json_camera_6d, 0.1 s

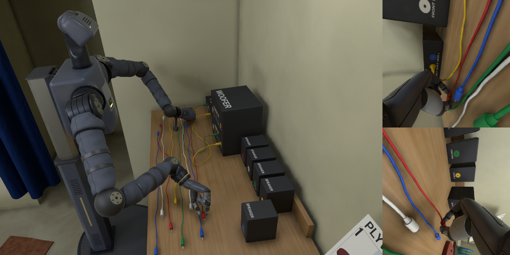R 46 333 1116, 12 97 -23, 99 -12 0, 1, tips 14 36 125, 16 58 126, 7 45 65, -10 42 58, -22 41 53. L -10 -48 1788, 2 22 97, -99 13 0, 6, tips 13 -31 124, 15 -62 126, 6 -44 75, -10 -40 66, -21 -39 59. Base. Camera 915, -7 -85 -53
{"right": {"position": [0.046, 0.333, 1.116], "rotation": [0.026, 0.225, 0.974, 0.993, -0.121, 0.001], "gripper": 0.001, "thumb": [0.014, 0.036, 0.125], "index": [0.016, 0.058, 0.126], "middle": [0.007, 0.045, 0.065], "ring": [-0.010, 0.042, 0.058], "little": [-0.022, 0.041, 0.053]}, "left": {"position": [-0.010, -0.048, 1.788], "rotation": [0.125, 0.966, -0.225, -0.992, 0.127, -0.005], "gripper": 0.006, "thumb": [0.013, -0.031, 0.124], "index": [0.015, -0.062, 0.126], "middle": [0.006, -0.044, 0.075], "ring": [-0.010, -0.040, 0.066], "little": [-0.021, -0.039, 0.059]}, "base": [0.000, 0.000, 0.000]}

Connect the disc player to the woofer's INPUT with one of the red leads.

{"right": {"position": [0.046, 0.333, 1.117], "rotation": [0.025, 0.226, 0.974, 0.993, -0.120, 0.002], "gripper": 0.000, "thumb": [0.015, 0.044, 0.123], "index": [0.017, 0.050, 0.124], "middle": [0.007, 0.045, 0.065], "ring": [-0.011, 0.042, 0.057], "little": [-0.021, 0.041, 0.052]}, "left": {"position": [-0.010, -0.045, 1.790], "rotation": [0.121, 0.966, -0.229, -0.992, 0.123, -0.006], "gripper": 0.000, "thumb": [0.016, -0.036, 0.124], "index": [0.016, -0.057, 0.125], "middle": [0.006, -0.044, 0.075], "ring": [-0.010, -0.040, 0.067], "little": [-0.021, -0.039, 0.059]}, "base": [0.000, 0.000, 0.000]}
